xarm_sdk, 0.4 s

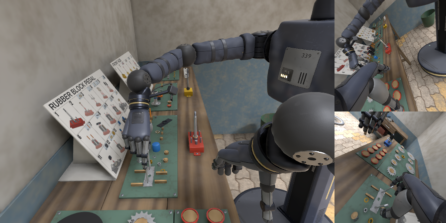R 647 12 87, 0 0 -100, 33 94 0, 46, tips 15 5 124, 15 89 126, 6 43 74, -10 40 65, -21 39 59. L 496 265 140, 1 0 -100, 11 99 0, 96, tips 15 12 123, 21 -106 124, 4 -106 125, -13 -107 122, -28 -104 102. Base. Camera 708 494 447, -24 -87 -42, -95 30 -7
right.set_servo_cartesian([647.2, 12.0, 87.1, -179.8, 0.3, 160.6])
right.set_gripper_position(410)
right.move_thumb(14.9, 4.7, 124.5)
right.move_index(15.0, 88.6, 125.5)
right.move_middle(6.4, 43.3, 73.6)
right.move_ring(-9.6, 40.1, 64.6)
right.move_little(-21.4, 39.1, 58.9)
left.set_servo_cartesian([496.0, 264.7, 140.5, 179.9, 0.5, 173.8])
left.set_gripper_position(850)
left.move_thumb(15.0, 12.0, 123.1)
left.move_index(21.1, -105.7, 124.2)
left.move_middle(4.0, -106.2, 125.3)
left.move_ring(-12.6, -106.9, 121.5)
left.move_little(-28.2, -104.4, 102.2)
base.move(0.0, 0.0, 0.0)

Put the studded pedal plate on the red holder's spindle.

right.set_servo_cartesian([647.9, 12.2, 87.0, -179.8, 0.2, 160.6])
right.set_gripper_position(222)
right.move_thumb(15.0, 13.3, 124.5)
right.move_index(14.9, 78.6, 125.5)
right.move_middle(6.4, 43.4, 71.7)
right.move_ring(-9.6, 40.1, 63.9)
right.move_little(-20.9, 38.9, 57.4)
left.set_servo_cartesian([496.0, 264.6, 140.5, 179.9, 0.5, 173.8])
